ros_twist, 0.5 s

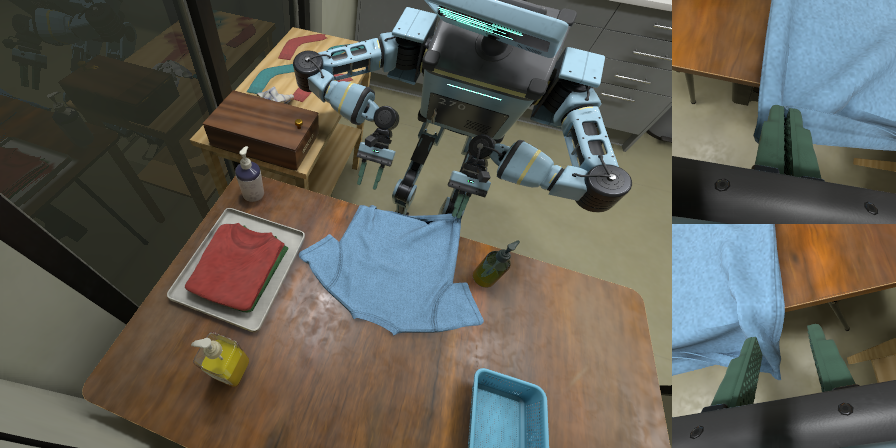R 477 -202 54, 64 5 -77, 9 -100 1, 42. L 457 92 46, 64 4 -77, 8 -100 1, 3. Base. Camera 1192 -10 871, -53 -22 -82, -43 90 4

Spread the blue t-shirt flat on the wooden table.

right_twist: {linear: {x: 0.031, y: 0.003, z: 0.092}, angular: {x: 0.00, y: 0.00, z: 0.00}}
right_gripper: {position: 0.042}
left_twist: {linear: {x: 0.000, y: 0.000, z: 0.000}, angular: {x: 0.00, y: 0.00, z: 0.00}}
left_gripper: {position: 0.000}
cmd_vel: {linear: {x: 0.000, y: 0.000}, angular: {z: 0.000}}
